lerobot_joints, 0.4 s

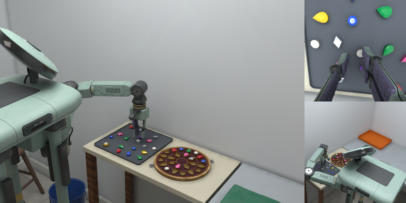R joints -36 103 77 111 73 96 102, 641 -162 61, 0 -1 -100, -1 100 -1, 26. Torso joints 545. Base. Camera -656 -950 913, 80 44 -41, 49 -87 2
{"j1.pos": -36.3, "j2.pos": 103.1, "j3.pos": 77.3, "j4.pos": 110.8, "j5.pos": 73.2, "j6.pos": 96.3, "j7.pos": 102.5, "grip.pos": 22, "t1.pos": 545.4, "forward.pos": 0.0, "left.pos": 0.0, "turn_left.pos": 0.0}

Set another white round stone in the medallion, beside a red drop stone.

{"j1.pos": -37.8, "j2.pos": 102.0, "j3.pos": 78.5, "j4.pos": 111.2, "j5.pos": 74.5, "j6.pos": 96.1, "j7.pos": 104.4, "grip.pos": 22, "t1.pos": 545.4, "forward.pos": 0.0, "left.pos": 0.0, "turn_left.pos": 0.0}
